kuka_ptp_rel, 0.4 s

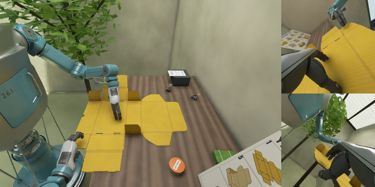R joints 17 36 -22 93 120 -69 -92, 394 -121 15, 2 72 -69, 2 69 72, 52, tips 15 13 124, 21 81 126, 4 81 126. L joints 43 19 -31 92 56 -80 -37, 522 91 15, 2 -1 -100, -34 94 -2, 96, tips 15 8 123, 21 -101 125, 2 -106 125. Torso joints 244. Base. Camera 662 -465 562, 0 80 -60, 100 1 1

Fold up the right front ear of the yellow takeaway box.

R: PTP_REL {A1 0.73, A2 -0.12, A3 -1.46, A4 8.90, A5 -3.53, A6 5.42, A7 8.60}
R: GRIP(51.9)
L: PTP_REL {A1 -0.04, A2 0.02, A3 0.00, A4 0.08, A5 -0.01, A6 0.00, A7 0.03}
L: GRIP(81.4)
L: SET_middle({middle_x 2.4, middle_y 4.0, middle_z 0.6})
